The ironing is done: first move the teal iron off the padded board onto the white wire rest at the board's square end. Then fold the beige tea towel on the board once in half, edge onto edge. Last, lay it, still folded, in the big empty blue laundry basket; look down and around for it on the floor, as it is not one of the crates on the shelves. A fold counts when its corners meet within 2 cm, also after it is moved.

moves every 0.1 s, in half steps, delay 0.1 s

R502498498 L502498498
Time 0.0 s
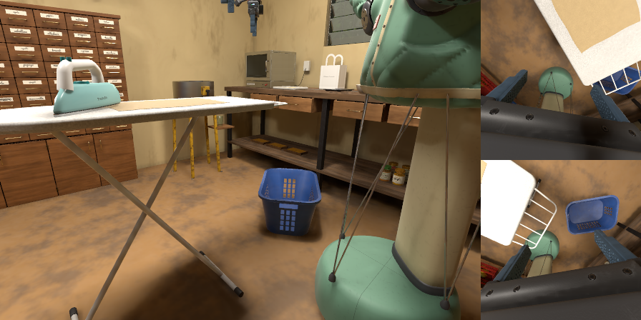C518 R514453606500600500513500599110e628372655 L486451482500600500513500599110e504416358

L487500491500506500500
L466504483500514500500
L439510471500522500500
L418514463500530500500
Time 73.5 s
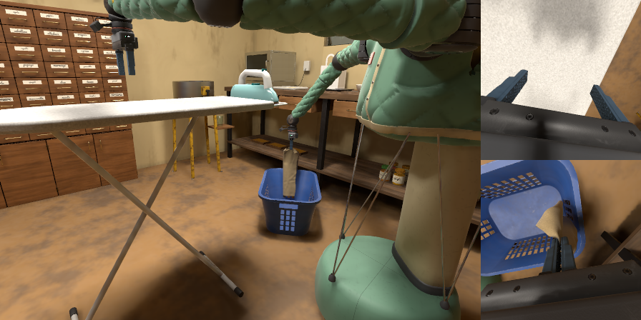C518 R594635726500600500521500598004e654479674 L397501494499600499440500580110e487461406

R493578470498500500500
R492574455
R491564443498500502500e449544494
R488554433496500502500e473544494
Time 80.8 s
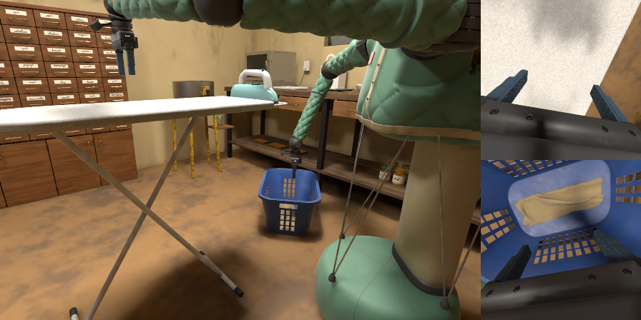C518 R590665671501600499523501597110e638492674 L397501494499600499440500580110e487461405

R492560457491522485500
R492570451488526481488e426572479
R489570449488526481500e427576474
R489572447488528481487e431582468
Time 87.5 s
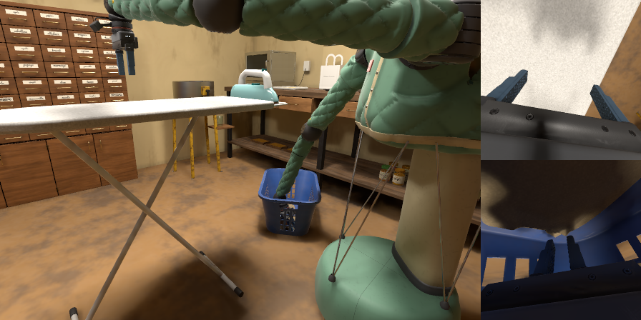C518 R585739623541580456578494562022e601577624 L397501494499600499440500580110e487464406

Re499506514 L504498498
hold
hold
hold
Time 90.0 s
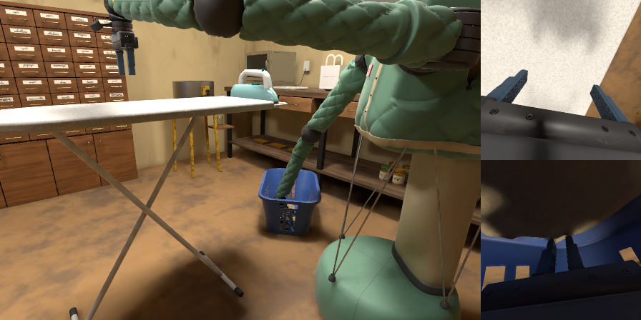C518 R585743623540580455578495562015e602581625 L397501494499600499440500580110e487466407

R500498498500500500497
L502498498
R502500500500500500497
hold
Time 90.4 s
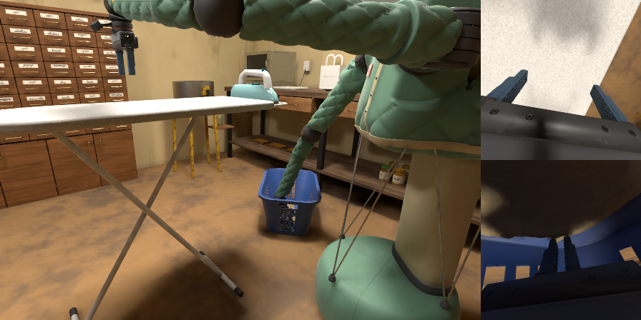C518 R585743623541580455578495562008e601581625 L397501494499600499440500580110e487466407

R500498498500500500497
hold
R500500498502500502497
hold
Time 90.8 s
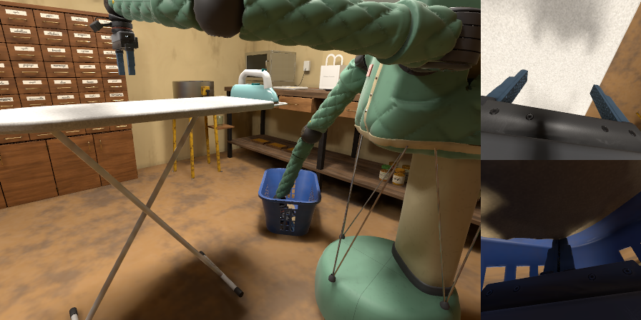C518 R585743623541580455578495562000e601581625 L397501494499600499440500580110e487466407

hold
R500498498500500500500
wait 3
R498478504500500500510
R497458510500500500530
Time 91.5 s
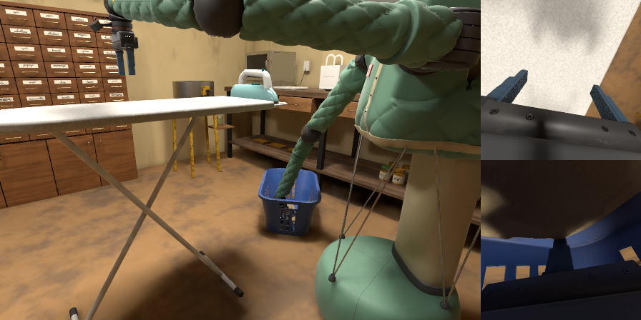C518 R585743623540580456578495562000e601580625 L397501494499600499440500580110e487466407

R494446519
R492450519
R493466515
hold
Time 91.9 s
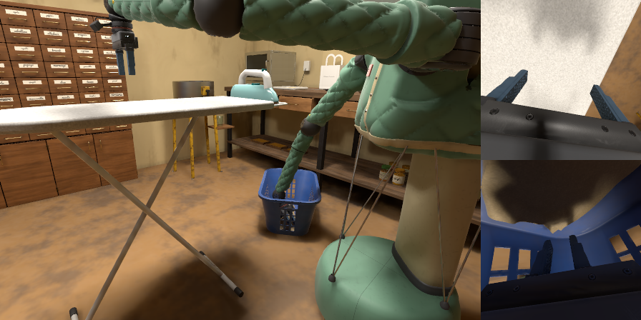C518 R584734626540580456578495562030e602571635 L397501494499600499440500580110e487466407

R500496500
hold
R500498498500502500491
R505508488497506494500
R510520475495510488487
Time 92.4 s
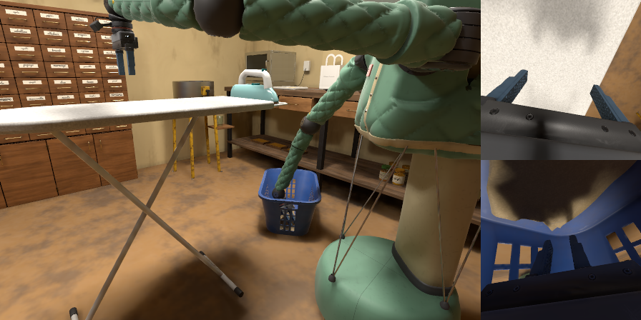C518 R584732627540580455579495562030e603570636 L397501494499600499440500580110e487466407

R510528473495510486500
R507526483497508490500
R503526490
R504524496502502498500
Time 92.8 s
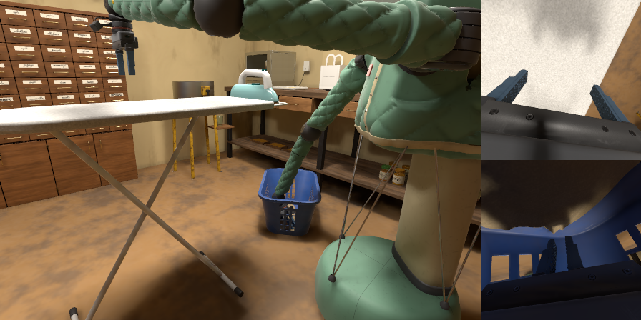C518 R585738622543575450582490556017e602579627 L397501494499600499440500580110e487466407

R500516498
hold
hold
R502496500
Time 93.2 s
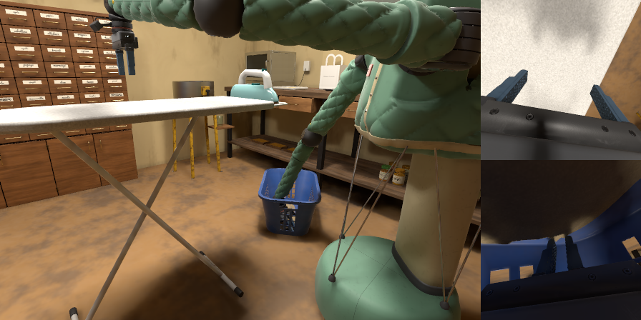C518 R585742622544575450582489556017e601584620 L397501494499600499440500580110e487466407

hold
R500500500
R500506500
R502506498
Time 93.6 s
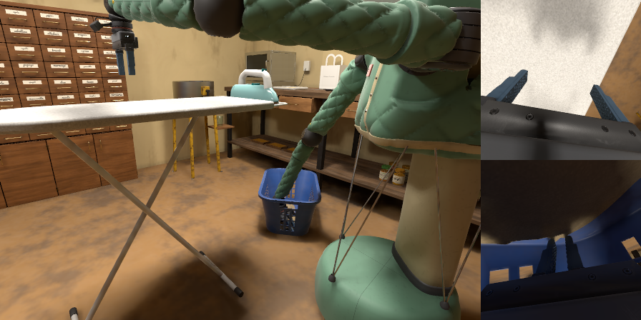C518 R585742622544575450582489556017e601585620 L397501494499600499440500580110e487466407

R502502500
hold
R502502498
hold
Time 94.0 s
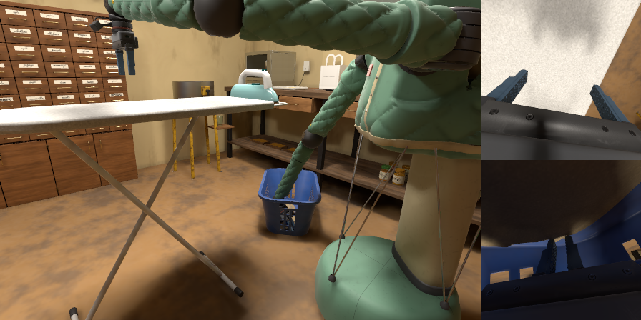C518 R585742622544574450582489556017e601586618 L397501494499600499440500580110e487466407

hold
hold
R502500498
R502500498502500500496
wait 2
R502498498500500500497
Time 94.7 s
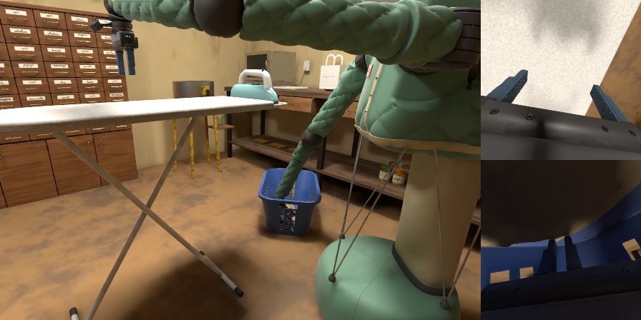C518 R585742622544575450582489556013e601586618 L397501494499600499440500580110e487466407

hold
R502500496
R500500496502500500497
hold
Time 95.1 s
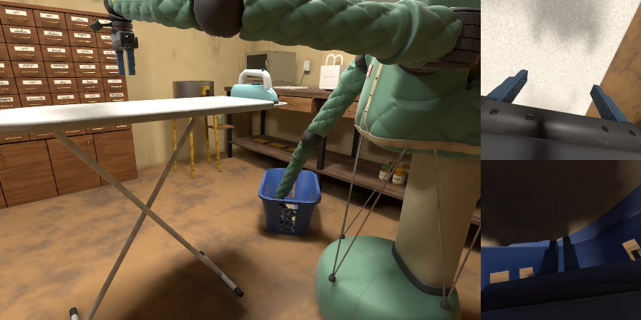C518 R586742622544574450582489556010e601586618 L397501494499600499440500580110e487466407

R500500498500500502505
hold
R502500498500500500497
R500500498502500500497
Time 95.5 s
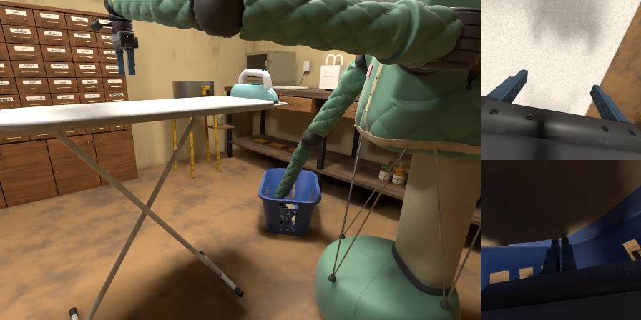C518 R585742622544575450582490556009e601586618 L397501494499600499440500580110e487466407

R500500498502500500497
hold
hold
hold
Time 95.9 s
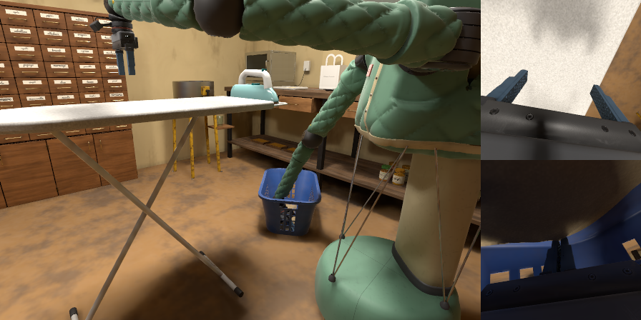C518 R585742622544574450582489556002e601586618 L397501494499600499440500580110e487466407

hold
hold
R502496498
R502494498
R500492498
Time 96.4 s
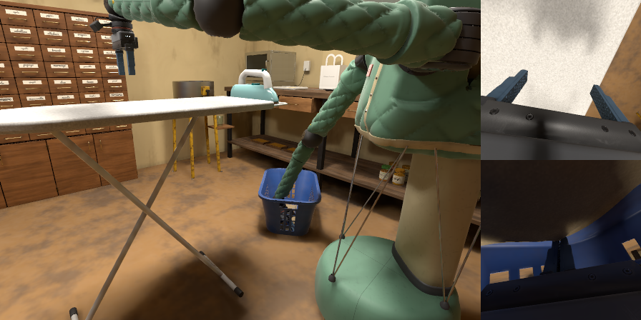C518 R586742622544575450582489556002e601586618 L397501494499600499440500580110e487466407

R500492498500500500511
R500492500
hold
hold
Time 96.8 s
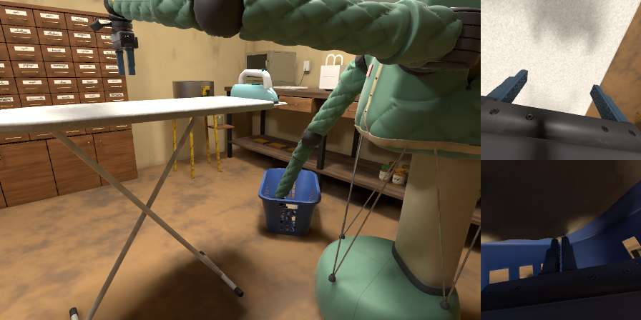C518 R585742622544575450582489556013e601584620 L397501494499600499440500580110e487466407

R500494500500500502506
R499478506
R497460512500500500511
R493450517
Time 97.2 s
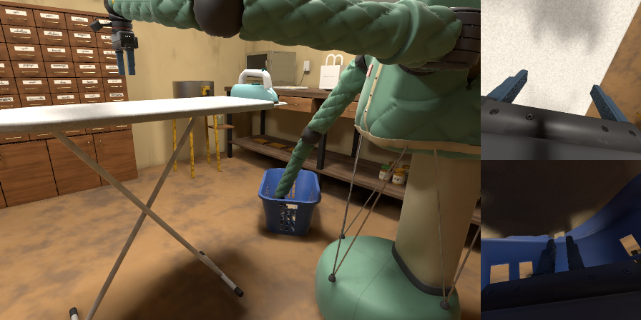C518 R585739623543575450582489556028e602582623 L397501494499600499440500580110e487466407

R492452519
R495468514
hold
hold
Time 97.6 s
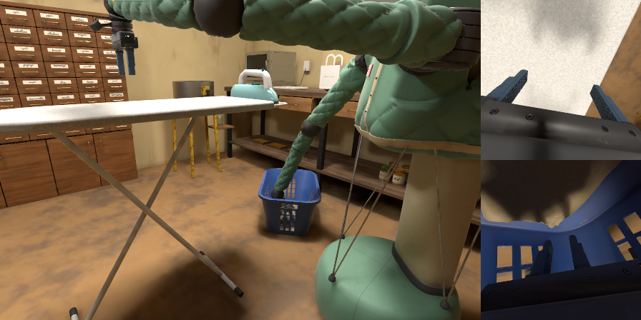C518 R584732626544575450582489556030e603574633 L397501494499600499440500580110e487466407

hold
R497474514503494506503
R497448528505488512506e501440558
R496428543507484513500
R495426539507484515504
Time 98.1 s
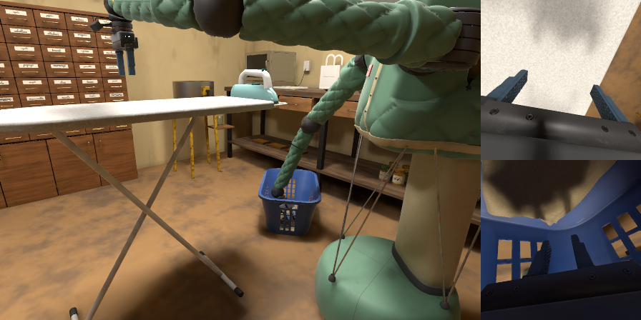C518 R584727629543577453580491559036e604567640 L397501494499600499440500580110e487466407

R498422544508482517500
R500422544508480517510
R502424548508478517500e521416552
R505422552510476519512
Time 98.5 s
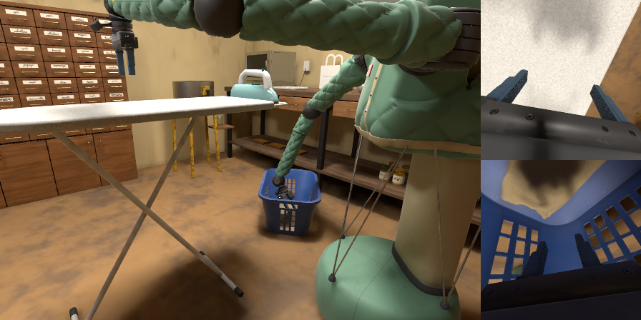C518 R583712637539584463573497569050e609548654 L397501494499600499440500580110e487466407

R509424551510476521500
R511424553510476523511
R511426553510474523500
R511430551510474521511
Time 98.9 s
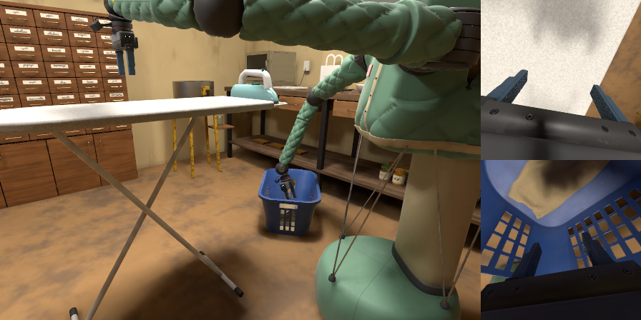C518 R585696648531592476560501580073e617529665 L397501494499600499440500580110e487466407

R512432549510476521500
R511430551510476523512
R510428549510476523500
R511428551510476521510
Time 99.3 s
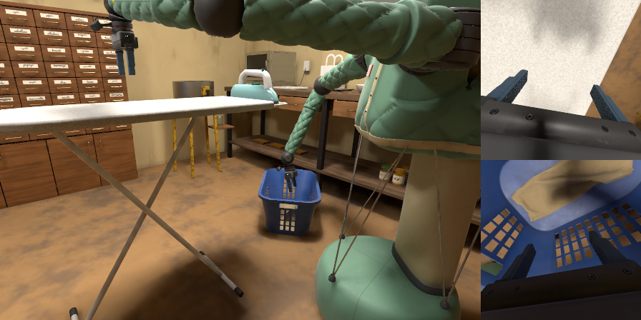C518 R587682659518597487543503590096e629513671 L397501494499600499440500580110e487466407

R510432547510476519500
R510434545510478519504
R507446536508482517500
R506462526505488512500
